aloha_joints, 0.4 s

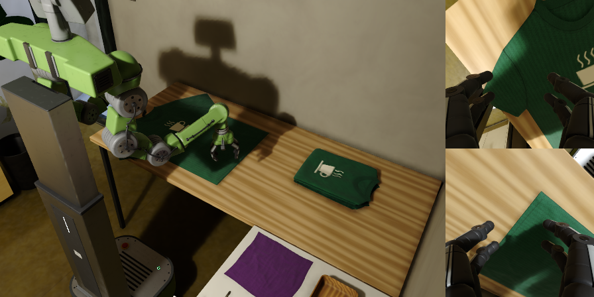R joints 20 -18 55 71 138 123 -9, 475 -336 146, 14 -4 -99, -59 80 -12, 73, tips 18 -46 147, 18 43 147, -18 43 147, -18 -43 147. L joints 8 -16 55 68 129 136 -88, 469 249 142, 0 0 -100, 87 -50 0, 82, tips 18 49 146, 18 -49 146, -18 -49 146, -18 49 146. Torso joints 804. Base. Camera -651 -1101 1305, 63 44 -64, 57 -82 0
[0.133, -0.273, 0.955, 1.179, 2.255, 2.369, -1.545, 0.65, 0.018, 0.049, 0.146, 0.018, -0.049, 0.146, -0.018, -0.049, 0.146, -0.018, 0.049, 0.146, 0.343, -0.312, 0.955, 1.233, 2.406, 2.144, -0.160, 0.58, 0.018, -0.046, 0.147, 0.018, 0.043, 0.147, -0.018, 0.043, 0.147, -0.018, -0.043, 0.147, 0.804, 0.000, 0.000, 0.000]

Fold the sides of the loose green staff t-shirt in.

[0.169, -0.169, 0.838, 1.148, 2.313, 2.283, -1.353, 0.57, 0.018, 0.048, 0.147, 0.018, -0.046, 0.147, -0.018, -0.046, 0.147, -0.018, 0.046, 0.147, 0.316, -0.233, 0.919, 1.119, 2.445, 2.095, -0.397, 0.60, 0.018, -0.045, 0.147, 0.018, 0.045, 0.147, -0.018, 0.045, 0.147, -0.018, -0.045, 0.147, 0.804, 0.000, 0.000, 0.000]
